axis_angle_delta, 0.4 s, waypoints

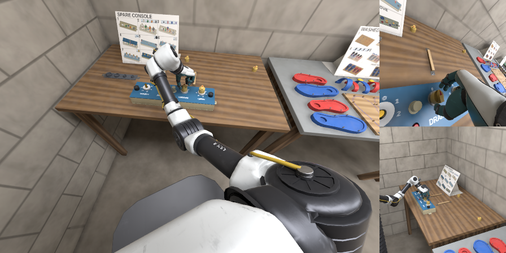R 626 -264 100, 1 0 -100, 33 -94 0, 40, tips 15 19 124, 24 73 125, 6 74 125, -10 40 63, -22 40 58. Base. Head -25 52. Camera 99 -34 554, 49 -26 -83, -42 -91 3

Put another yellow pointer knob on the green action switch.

position: 4.3 -3.9 3.6; rotation: 0.34 0.67 0.66 0.8; gripper: 4.4; thumb: 0.0 -0.2 0.0; index: 0.0 0.3 0.0; middle: 0.0 0.2 0.0; ring: 0.0 0.0 0.3; little: 0.0 0.0 0.1
base: 0.0 0.0 0.0
head: 0.1 -0.1
